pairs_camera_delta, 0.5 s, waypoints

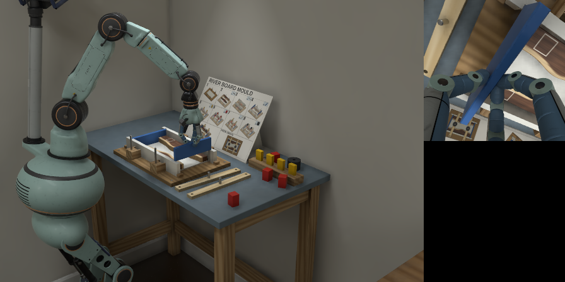R -78 8 2141, 2 94 35, -64 -26 72, 6, tips 0 -15 145, 5 7 142, -5 7 142. Base. Camera 931, 0 -93 -37

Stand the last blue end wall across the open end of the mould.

position x=+0 y=+11 z=+5 grip=+10 thumb thumb_x=+0 thumb_y=+25 thumb_z=-16 index index_x=-22 index_y=-17 index_z=-21 middle middle_x=+21 middle_y=-16 middle_z=-20 | base forward=+0 left=+0 turn_left=+0.0
